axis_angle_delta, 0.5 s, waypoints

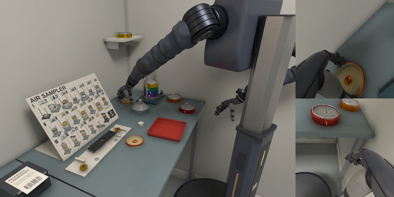R 150 -201 -13, -7 37 -93, 100 -3 -8, 96, tips 15 -12 123, 21 106 124, 4 106 125, -13 107 122, -28 104 102. L 692 183 17, 0 0 -100, -95 -30 0, 83, tips 15 5 125, 24 -92 126, 6 -93 125, -10 -40 60, -21 -40 54. Camera -404 827 572, 73 -56 -40, -61 -79 -1

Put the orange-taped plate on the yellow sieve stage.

right position: 0.0 0.0 0.0; rotation: -0.15 -0.99 0.07 0.7; thumb: 0.0 0.0 0.0; index: 0.0 0.0 0.0; middle: 0.0 0.0 0.0; ring: 0.0 0.0 0.0
left position: 0.0 0.0 6.0; rotation: -0.10 0.48 -0.87 0.9; gripper: 6.9; thumb: 0.0 -1.2 0.2; index: -0.1 0.5 0.1; middle: 0.0 0.5 0.0; ring: 0.0 -0.1 -0.2; little: 0.0 -0.1 -0.2
